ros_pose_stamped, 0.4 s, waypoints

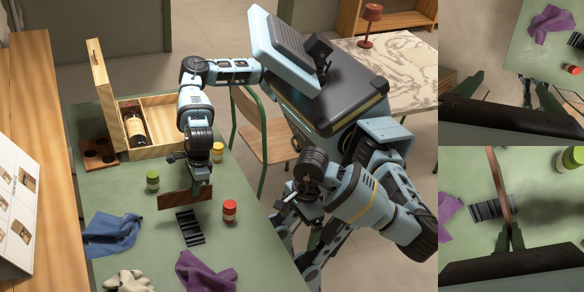R 513 -14 109, 8 0 -100, -11 -99 -1, 7. L 400 381 284, 0 0 -100, 0 -100 0, 110. Base. Camera 958 1020 1192, -35 -70 -62, -90 43 3
right_pose: {position: {x: 0.5128, y: -0.0140, z: 0.1087}, orientation: {x: -0.998, y: 0.057, z: -0.039, w: 0.004}}
right_gripper: {position: 0.0073}
left_pose: {position: {x: 0.4003, y: 0.3811, z: 0.2845}, orientation: {x: 1.000, y: 0.000, z: 0.002, w: 0.002}}
left_gripper: {position: 0.1100}
base: {forward: 0.0000, left: 0.0000, turn_left: 0.000}

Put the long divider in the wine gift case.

right_pose: {position: {x: 0.5042, y: -0.0530, z: 0.1563}, orientation: {x: -0.998, y: 0.057, z: -0.038, w: 0.003}}
right_gripper: {position: 0.0001}
left_pose: {position: {x: 0.4003, y: 0.3811, z: 0.2838}, orientation: {x: 1.000, y: 0.000, z: 0.001, w: 0.001}}
